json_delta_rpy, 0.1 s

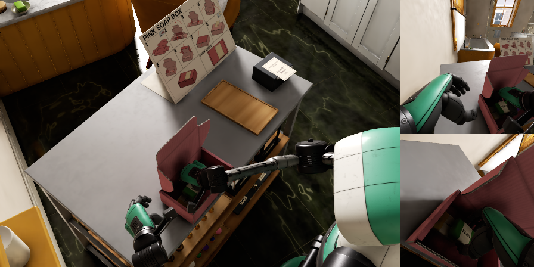R 563 7 786, 0 -21 -98, 100 0 0, 45, tips 15 16 124, 21 76 126, 4 76 125, -12 71 121, -28 88 110. L 555 187 929, 8 -64 -76, -100 -1 -10, 47, tips 15 -16 125, 21 -78 125, 4 -78 126, -12 -78 122, -27 -80 109. Base. Camera 172 475 1904, 36 -47 -81, -80 -60 -1

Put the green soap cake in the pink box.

{"right": {"position": {"x": -0.1, "y": 0.0, "z": -0.6}, "grip": 0.31}, "left": {"grip": 0.48}}
